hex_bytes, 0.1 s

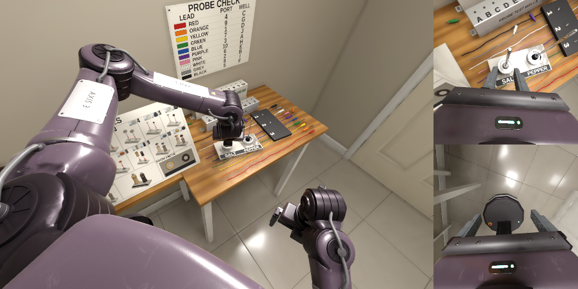R 221 586 155, 0 100 0, 84 0 -55, 110. L 44 561 518, 3 83 56, 100 0 -6, 35. Base. Head 33 49. Camera 676, 0 76 65, 100 0 0

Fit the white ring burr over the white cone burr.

800800800800800800000875804700800800800947800800800800800
